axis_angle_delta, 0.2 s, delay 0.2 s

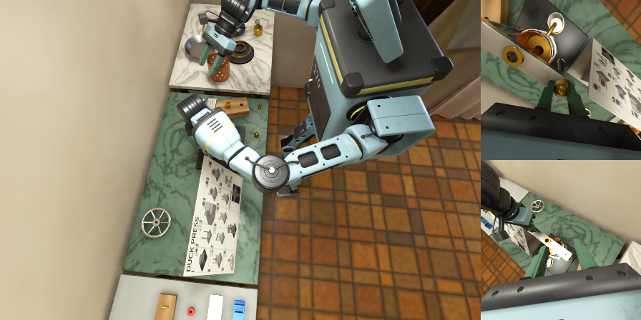R 498 -88 1202, 54 40 -74, 59 -81 -1, 50. L 542 118 1037, 0 0 -100, -20 98 0, 26. Base. Camera 427 522 1801, -3 -37 -93, -100 8 0

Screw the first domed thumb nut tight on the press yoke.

right position: 0.0 0.0 0.0
left position: 0.0 0.0 -0.1; rotation: 0.00 0.00 -1.00 49.4; gripper: 2.3
base: 0.0 0.0 0.0
